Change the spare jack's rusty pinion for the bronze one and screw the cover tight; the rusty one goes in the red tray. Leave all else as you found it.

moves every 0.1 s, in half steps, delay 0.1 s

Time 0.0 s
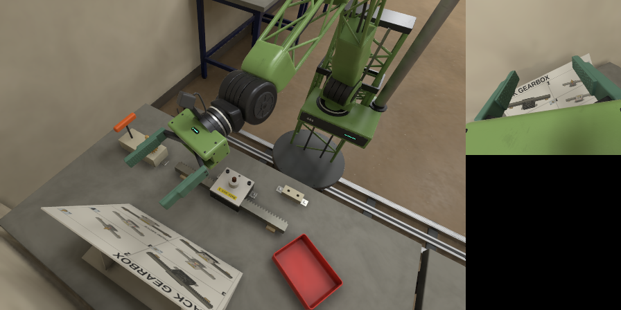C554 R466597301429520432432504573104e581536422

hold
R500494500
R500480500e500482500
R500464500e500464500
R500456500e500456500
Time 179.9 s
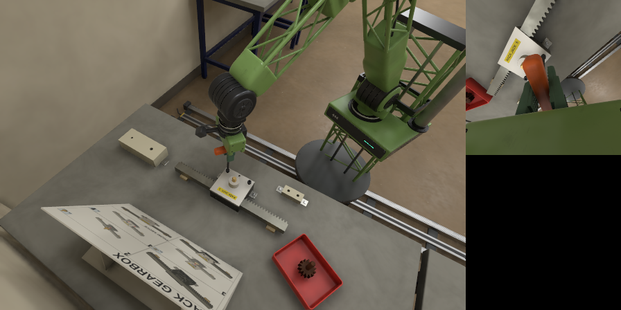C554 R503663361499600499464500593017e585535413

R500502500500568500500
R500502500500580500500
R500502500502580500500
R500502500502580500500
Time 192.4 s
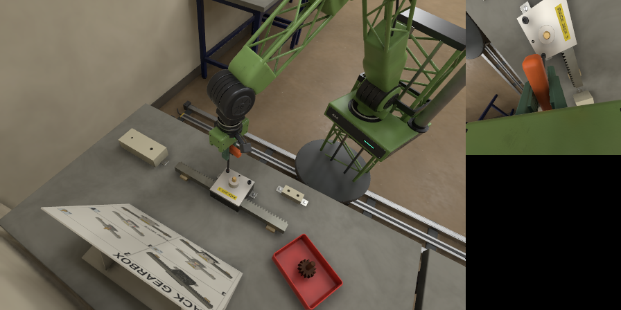C554 R503662361500600499444500417017e585535414

R498500500500420500500
R500502500500418500500
R500500500500418500500
R500500500500418500500
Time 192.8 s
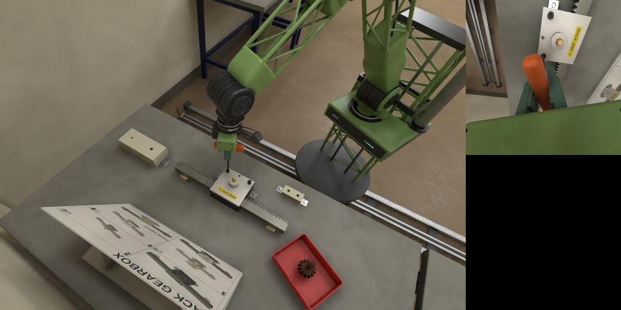C554 R503662361501600499495500400017e584535414

R500500500500418500500
R500500500500418500500
R500498498500418500500
R500500498500420500500
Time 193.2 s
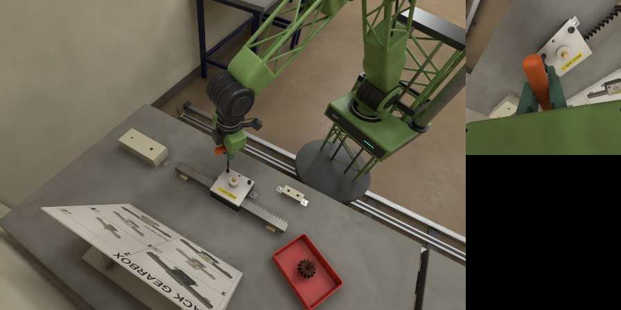C554 R503662361501600500561499421017e584535413

R500500500500420500500
R500500500500418500500
R502500500500418500500
R502500500500418500500
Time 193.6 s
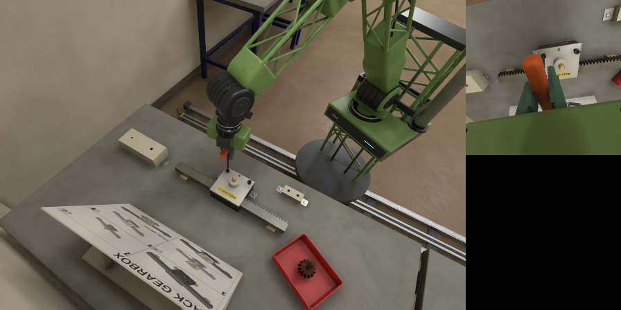C554 R503662361501600500593499464017e584536413

R500498500500418500500
R500498500500418500500
R500500500500420500500
R500500500500420502500
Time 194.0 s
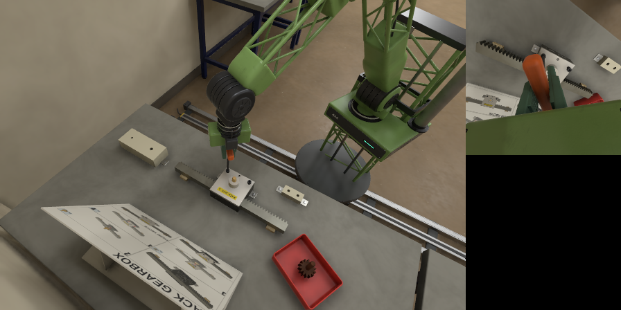C554 R503662361500600501595499533017e585535413

R500500500500420500500
R502500500500422500500
R500500500498422500500
R500498500498422500500
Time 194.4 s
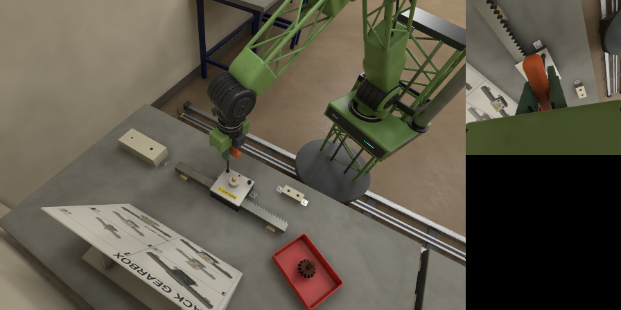C554 R503662361500600500559500581017e585535413

R500500500500422500500
R500502500500422500500
R500500500500422500500
R500498502500420500500
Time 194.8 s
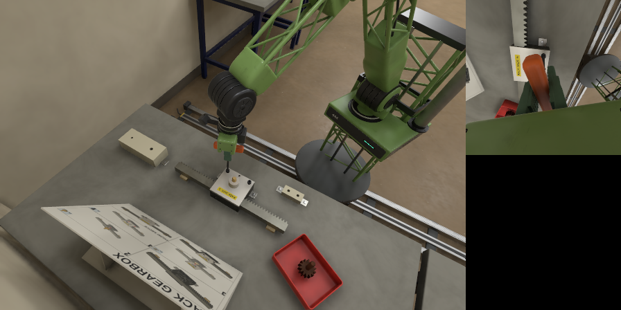C554 R503662361500600500503500600017e585535413

R500500500500422500500
R500504500500446500500
R500510500500478500500
R500512500
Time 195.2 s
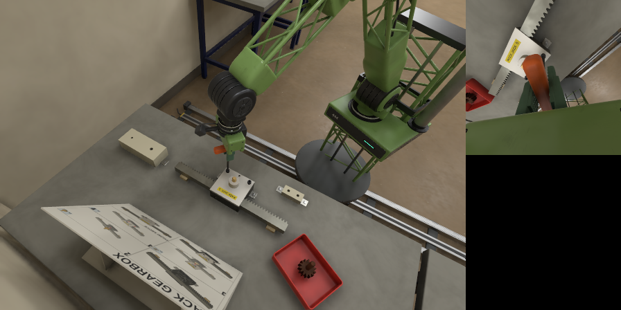C554 R503663361500600500464500593017e585535413

R500508500
R500504500
hold
hold
R500502500500534500500
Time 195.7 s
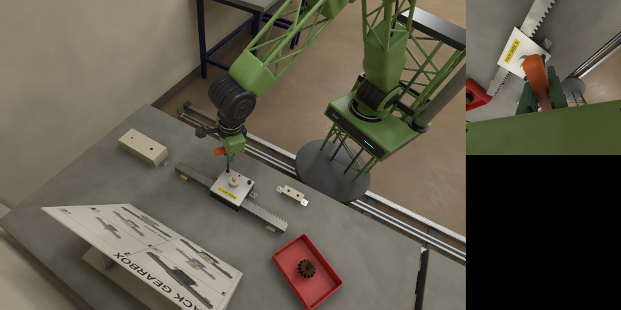C554 R503664361500600500464500593017e584536413

R500502500500568500500
R500502500500580500500
R500502500500580500500
R500502500500580500500
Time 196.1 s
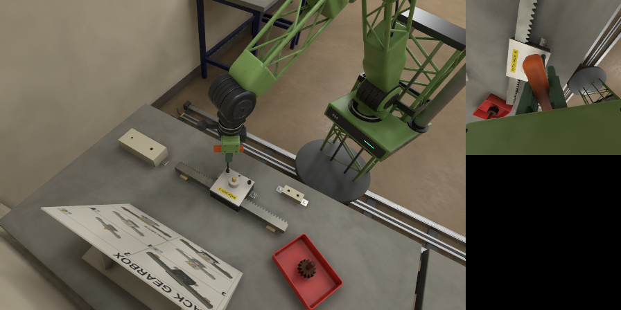C554 R503664361499600500503500600017e584536413

R500502500502580500500
R500502500502582500500
R500502500500582500500
R500502500500580500500
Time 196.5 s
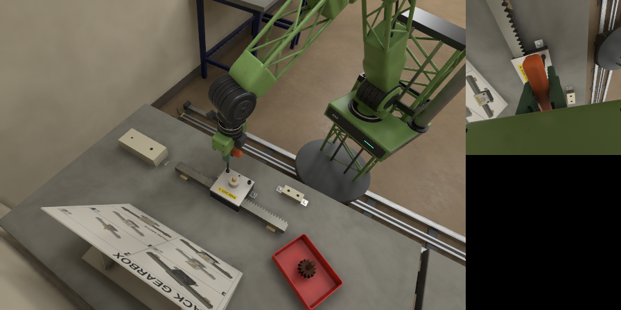C554 R503664361499600500566500575017e584536413

R498502500500580500500
R498502500502580500500
R498502500500580500500
R500502500500580500500
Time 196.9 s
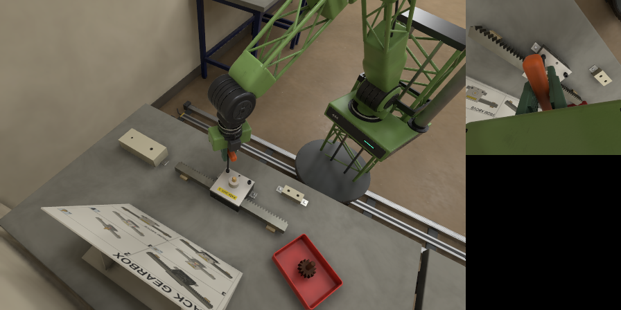C554 R503664361500600500595500530017e584536413

R500502502500580500500
R500502500500580500500
R500502500500580500500
R500502500502580500500
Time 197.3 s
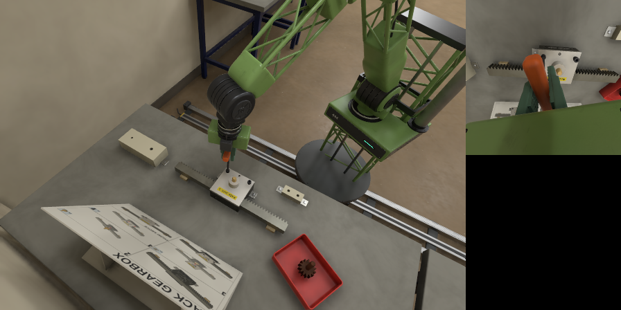C554 R503664361500600500595500470017e584536413

R500502502500580498500
R500502502500580498500
R500502502500580500500
R500502500502578500500
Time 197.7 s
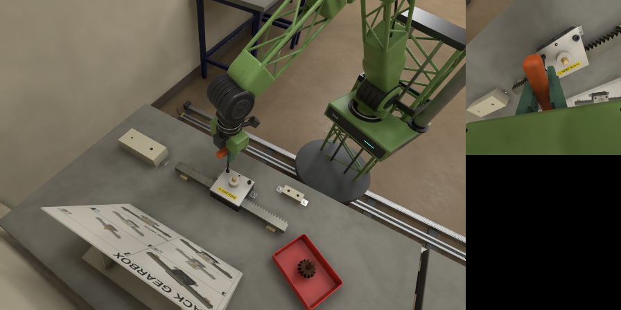C554 R503664361501600499560499420017e584536413

R500502500502578500500
R500502500500580498500
R500502502500580500500
R500502502500580500500
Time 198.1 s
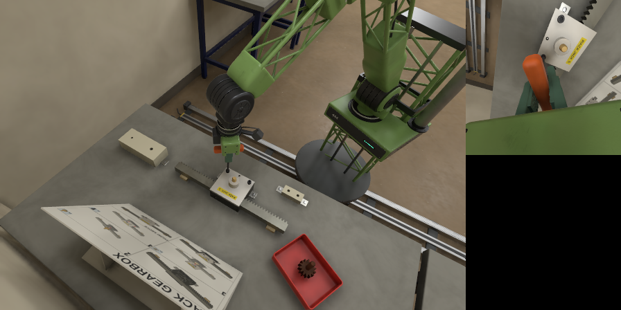C554 R503664361501600499496499400017e584536413

R500502500500580500500
R500502500500580500500
R500502500500580498500
R500502500500580500500
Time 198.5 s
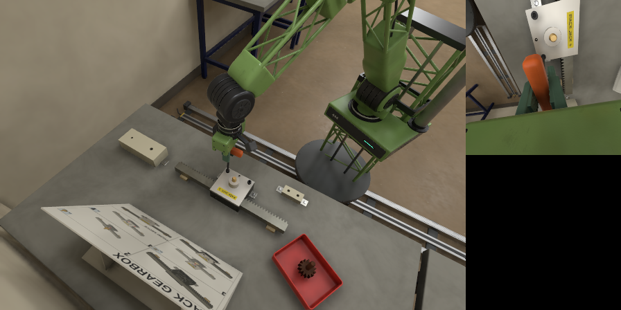C554 R503664361500600499439500421017e584536413

R500502500500580500500
R500502500500580500500
R500502500500580500500
R502502500500578500500
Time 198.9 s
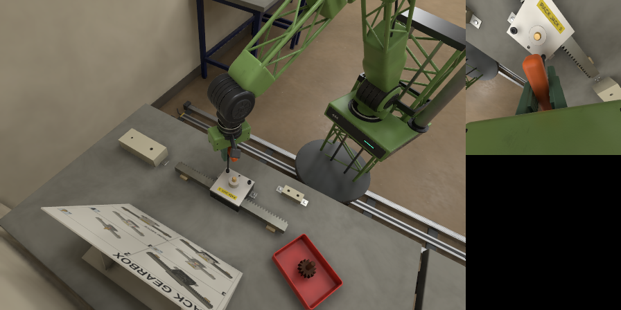C554 R503664361500600499407500463017e584536413

R500502500500574500500
R500502500500562500500
R500500500500544500500
R500492500500516500500
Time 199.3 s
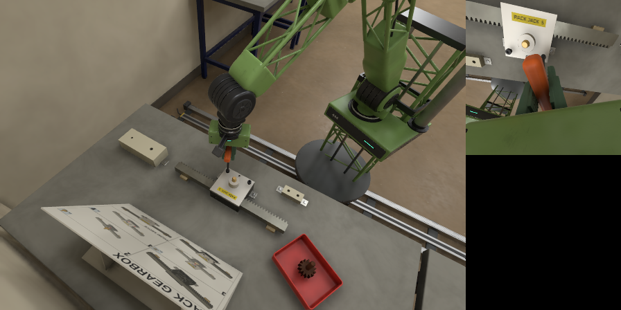C554 R503664361500600499402500521017e584535413

R500484500500486500500
R500486500500454500500
R500496500500430500500
R498500500500422500500
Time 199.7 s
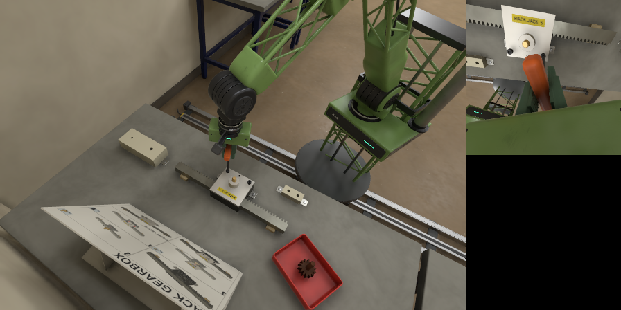C554 R503662361499600499400500509017e585535414

R500498500500422500500
R500500500500422500500
R500502500500422500500
R500500500500422500500
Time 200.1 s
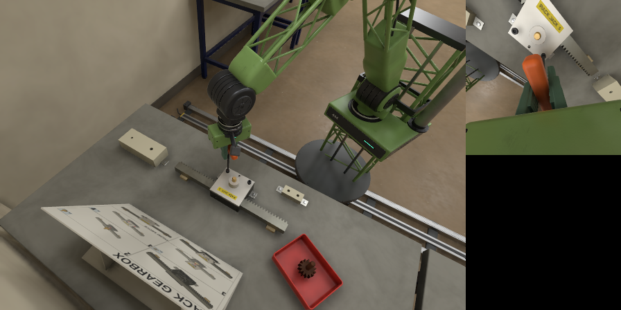C554 R503662361500600499413500451017e585535414

R500500500500420500500
R500500500500420500500
R500500500500420500500
R500500500500418500500
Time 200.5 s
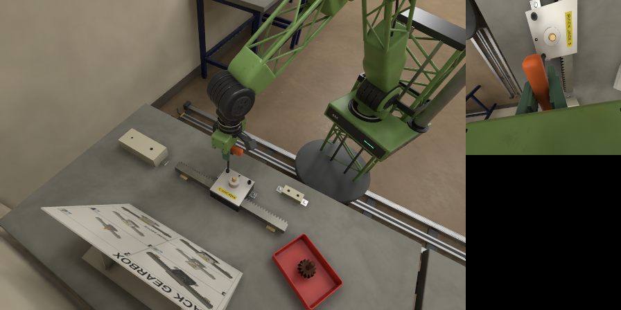C554 R503662361501600499464499407017e584535414

R498500500500418500500
R500498500500418500500
R500500500500418500500
R500500500500418500500
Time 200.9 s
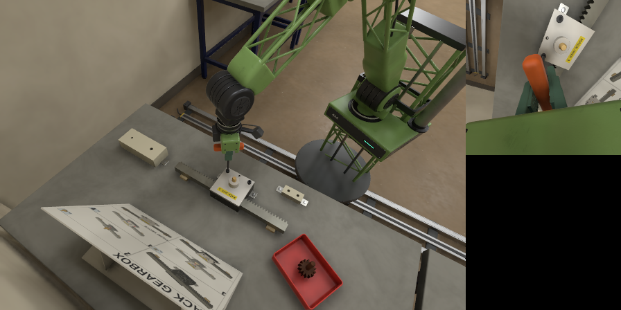C554 R503662361501600500518499402017e584535414

R500500500500418500500
R500500498500418500500
R500500498500420500500
R500500500500420500500
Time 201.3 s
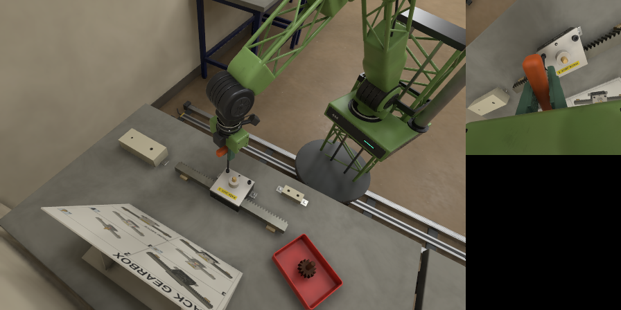C554 R503662361501600500578499437017e584536413

R502498500500418502500
R502500500500418502500
R500500500500418500500
R500500500500418500500
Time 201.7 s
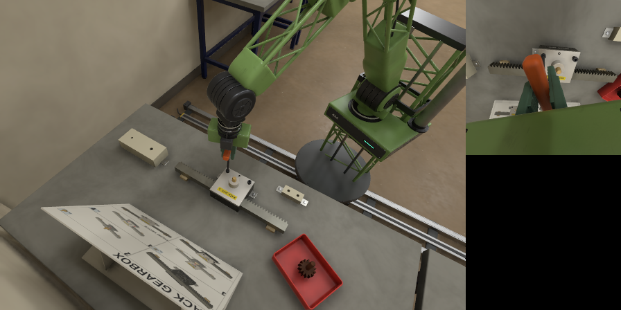C554 R503662361500600501599500486017e585535413

R500500500500420500500
R500498500500420500500
R500500500500420500500
R502500500500422500500
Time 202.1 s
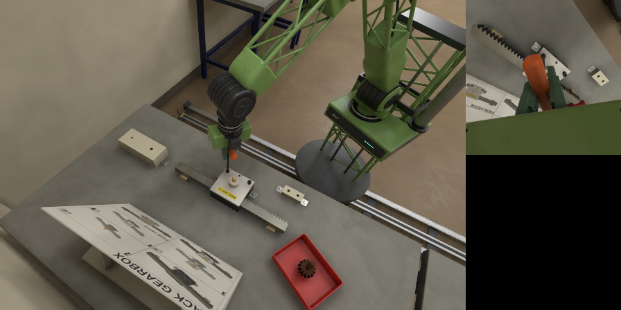C554 R503662361500600501585500553017e585535413

R500500500500422500500
R500500500500422500500
R500500500500422500500
R500498500500422500500
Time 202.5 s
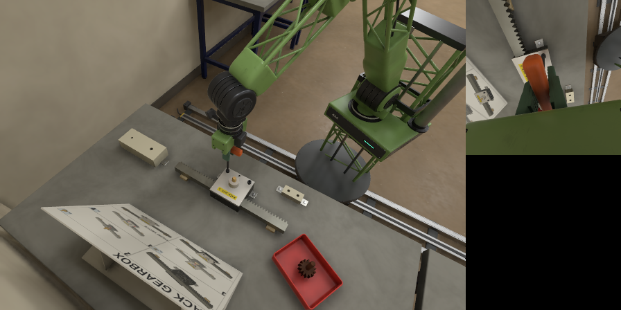C554 R503662361500600500540500592017e585535413

R500500500500422500500
R500500502500420500500
R500500502500422500500
R500504500498446500500
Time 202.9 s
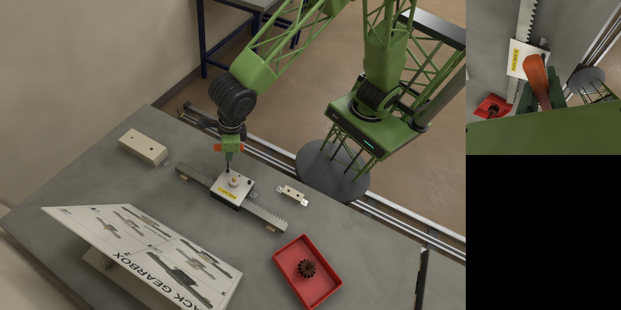C554 R503662361499600500487500599017e585535413

R500510498500478500500
R500512500
R500508500500500500500
R500504500
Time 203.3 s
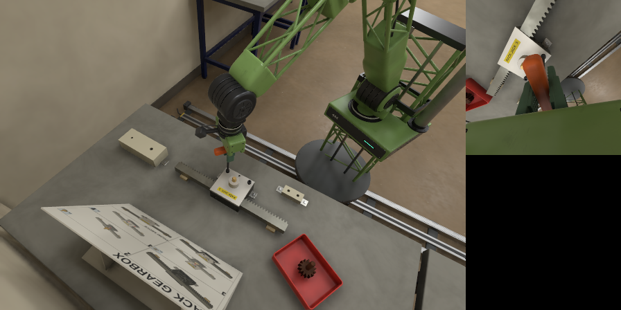C554 R503664361499600500464500593017e584536413

R500502500
hold
hold
R500502500500534500500
R500502500500568500500
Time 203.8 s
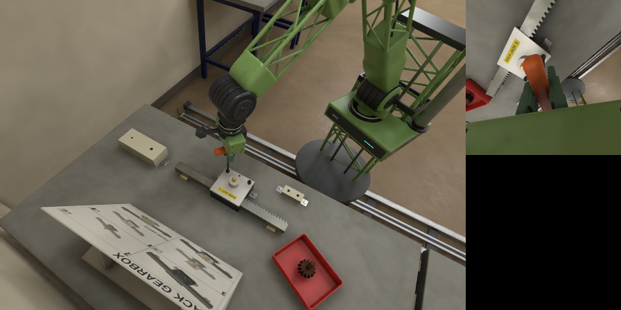C554 R503664361499600500467500594017e584536413

R500502500500580500500
R500502500500580500500
R500502500500580500500
R500502500500580500500
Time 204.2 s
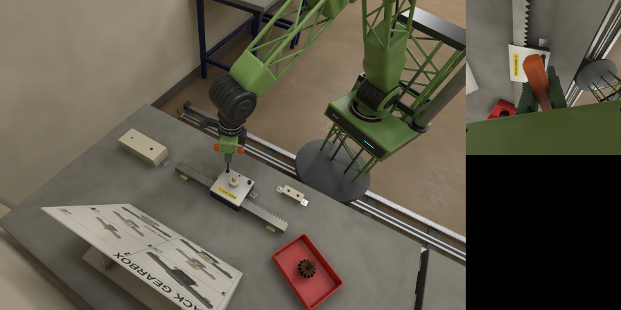C554 R503664361499600500518500598017e584536413

R498502500501580498500
R498502500501582498500
R500502500500582500500
R500502500500580502500
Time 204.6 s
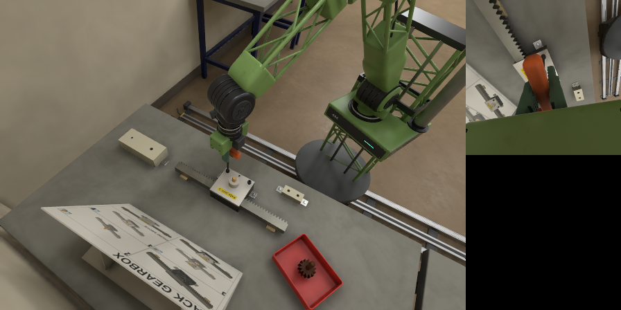C554 R503664361500600500572500570017e584536413

R500502500502580500500
R498502500501580498500
R500502500500580500500
R500502502500580500500
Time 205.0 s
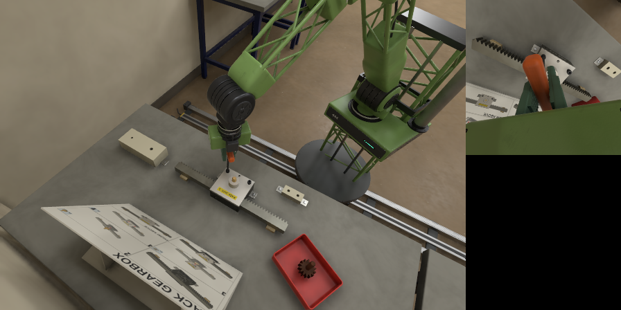C554 R503664361500600501599500515017e584536412

R500502502500580500500
R500502500500580500500
R500502500502580500500
R500502500502578500500
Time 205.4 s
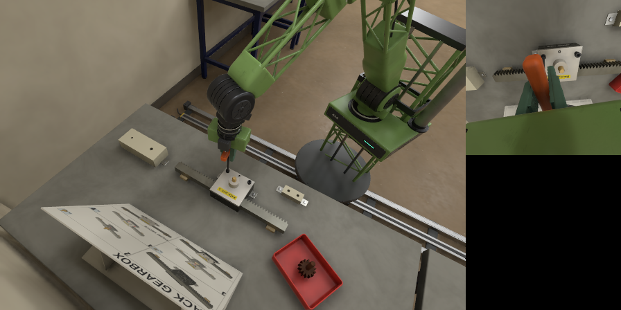C554 R503664361500600500586500449017e584536413

R500502502500578500500
R500502502500580500500
R500502502500580498500
R500502502500580498500
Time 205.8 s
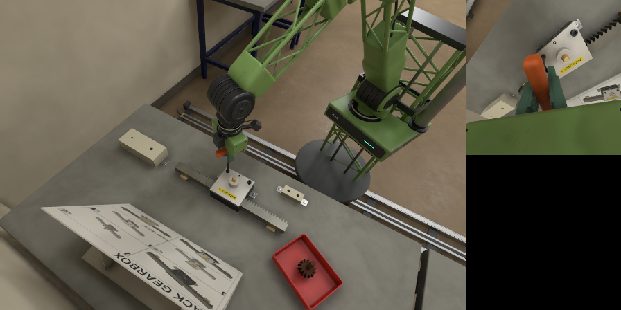C554 R503664361500600500548500412017e584536413

R500502502500580500500
R500502500502580500500
R500502500501580498500
R500502500500580498500
